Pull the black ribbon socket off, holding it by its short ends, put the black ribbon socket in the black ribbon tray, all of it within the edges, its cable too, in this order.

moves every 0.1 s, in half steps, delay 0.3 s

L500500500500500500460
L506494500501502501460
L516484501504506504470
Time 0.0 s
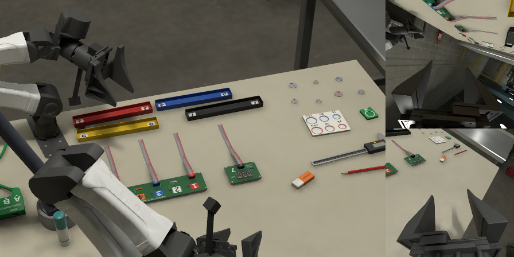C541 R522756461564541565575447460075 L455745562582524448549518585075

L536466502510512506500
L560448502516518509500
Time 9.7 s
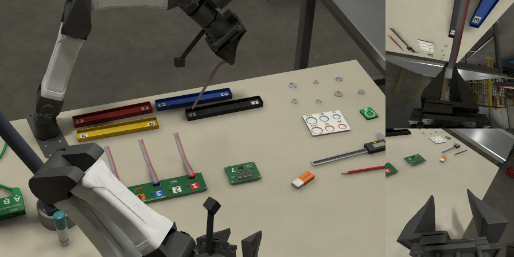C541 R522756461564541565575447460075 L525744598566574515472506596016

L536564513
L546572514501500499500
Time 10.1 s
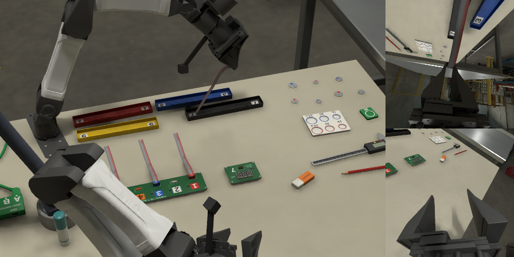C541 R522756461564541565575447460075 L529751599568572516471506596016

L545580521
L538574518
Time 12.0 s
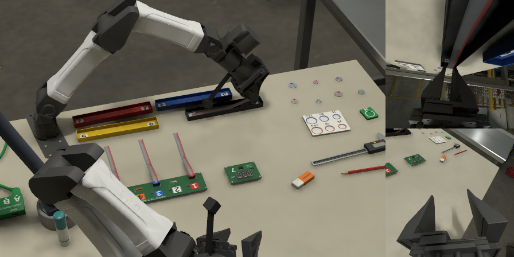C541 R522756461564541565575447460075 L543782603567572516471505596016

hold
hold
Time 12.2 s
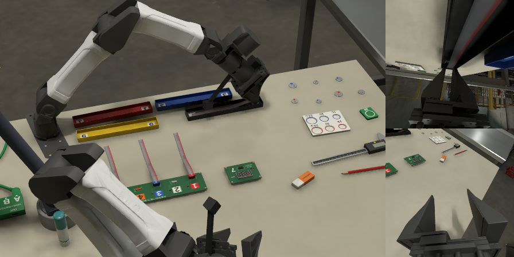C541 R522756461564541565575447460075 L543783603568572516471505596016

L496524496500500506510
L496524496500500506504
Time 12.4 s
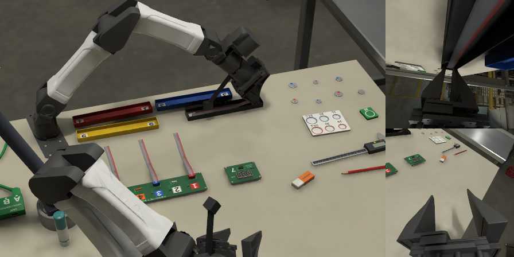C541 R522756461564541565575447460075 L544783603568571516471505596016

hold
hold
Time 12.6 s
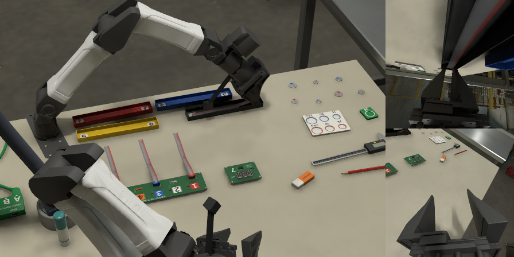C541 R522756461564541565575447460075 L544783603568571517471505596022

L496512496500500503500
L500490497500500500500
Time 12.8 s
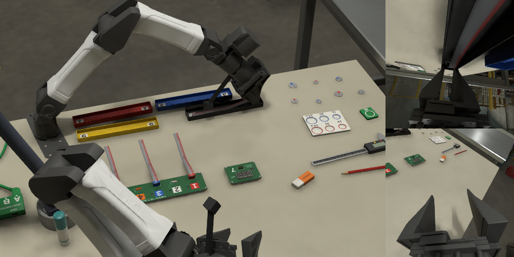C541 R522756461564541565575447460075 L544783603568571517471505596020

L501472499
L501458499
L506444500501500496500
L508432500
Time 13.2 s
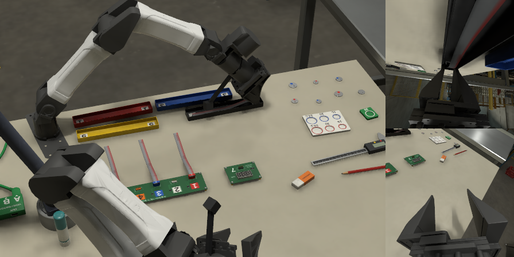C541 R522756461564541565575447460075 L543782604568572517471505596020

L508432500
hold
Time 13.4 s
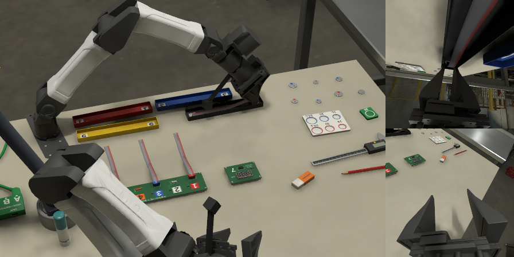C541 R522756461564541565575447460075 L543781604566573516471505596020

L506464500
hold
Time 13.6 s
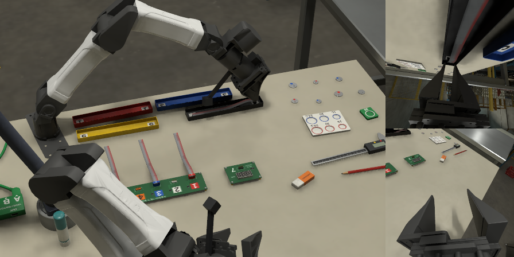C541 R522756461564541565575447460075 L543777604567573516471505596020

hold
L494446495501500496540
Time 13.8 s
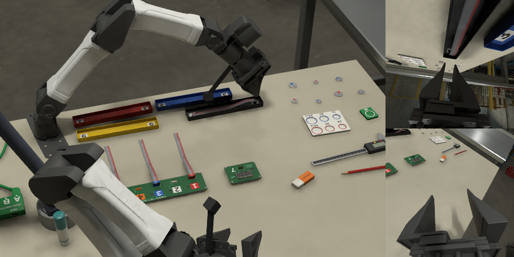C541 R522756461564541565575447460075 L543774604567572517471505596020

L482414490501500496540
L464396487500500497540
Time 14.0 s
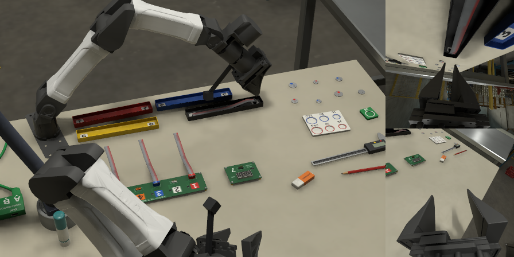C541 R522756461564541565575447460075 L543774604567572517471505596020

L451400483500500497521
L454420483
